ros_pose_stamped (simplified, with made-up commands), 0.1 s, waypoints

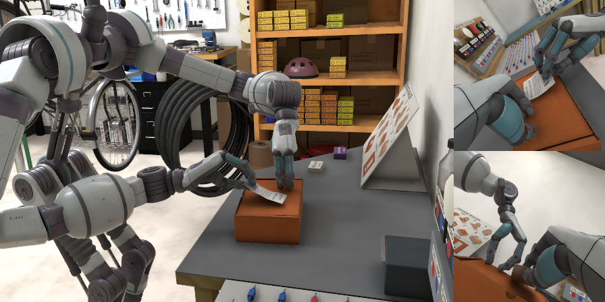R 614 -101 122, 83 26 -50, 48 14 87, 0, tips 22 50 153, 31 66 155, 6 68 154. L 684 -5 96, 1 -1 -100, -34 94 -1, 19, tips 21 -39 153, 30 -77 155, 6 -79 154. Base. Camera 993 -1142 591, -36 87 -32, 93 37 -6
right_pose: {position: {x: 0.6140, y: -0.1007, z: 0.1220}, orientation: {x: 0.515, y: 0.697, z: 0.403, w: 0.294}}
right_gripper: {position: 0.0000}
right_thumb: {thumb_x: 0.0216, thumb_y: 0.0505, thumb_z: 0.1530}
right_index: {index_x: 0.0305, index_y: 0.0658, index_z: 0.1546}
right_middle: {middle_x: 0.0061, middle_y: 0.0681, middle_z: 0.1542}
left_pose: {position: {x: 0.6837, y: -0.0051, z: 0.0965}, orientation: {x: -0.173, y: 0.985, z: -0.005, w: 0.002}}
left_gripper: {position: 0.0189}
left_thumb: {thumb_x: 0.0212, thumb_y: -0.0388, thumb_z: 0.1528}
left_index: {index_x: 0.0298, index_y: -0.0774, index_z: 0.1546}
left_middle: {middle_x: 0.0059, middle_y: -0.0789, middle_z: 0.1542}
base: {forward: 0.0000, left: 0.0000, turn_left: 0.000}

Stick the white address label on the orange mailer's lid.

right_pose: {position: {x: 0.6205, y: -0.0999, z: 0.1293}, orientation: {x: 0.521, y: 0.706, z: 0.386, w: 0.283}}
right_gripper: {position: 0.0005}
right_thumb: {thumb_x: 0.0225, thumb_y: 0.0617, thumb_z: 0.1490}
right_index: {index_x: 0.0299, index_y: 0.0581, index_z: 0.1518}
right_middle: {middle_x: 0.0062, middle_y: 0.0650, middle_z: 0.1528}
left_pose: {position: {x: 0.6842, y: -0.0048, z: 0.0892}, orientation: {x: -0.173, y: 0.985, z: -0.010, w: 0.000}}
left_gripper: {position: 0.0216}
left_thumb: {thumb_x: 0.0212, thumb_y: -0.0348, thumb_z: 0.1538}
left_index: {index_x: 0.0298, index_y: -0.0785, index_z: 0.1549}
left_middle: {middle_x: 0.0060, middle_y: -0.0788, middle_z: 0.1541}
base: {forward: 0.0000, left: 0.0001, turn_left: 0.000}
